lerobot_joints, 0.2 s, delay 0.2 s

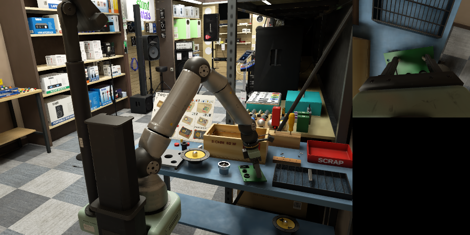R joints 31 33 -6 110 -10 26 44, 447 -336 35, 8 -22 -97, -95 -32 0, 74. Torso joints 468. Base. Camera -688 -463 655, 86 40 -31, 40 -91 -4
{"j1.pos": 31.4, "j2.pos": 32.9, "j3.pos": -6.2, "j4.pos": 110.4, "j5.pos": -10.0, "j6.pos": 25.7, "j7.pos": 43.7, "grip.pos": 67, "t1.pos": 468.0, "forward.pos": 0.0, "left.pos": 0.0, "turn_left.pos": 0.0}

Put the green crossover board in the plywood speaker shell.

{"j1.pos": 31.9, "j2.pos": 33.1, "j3.pos": -5.5, "j4.pos": 110.5, "j5.pos": -11.4, "j6.pos": 25.4, "j7.pos": 45.0, "grip.pos": 58, "t1.pos": 499.6, "forward.pos": 0.0, "left.pos": 0.3, "turn_left.pos": 0.0}
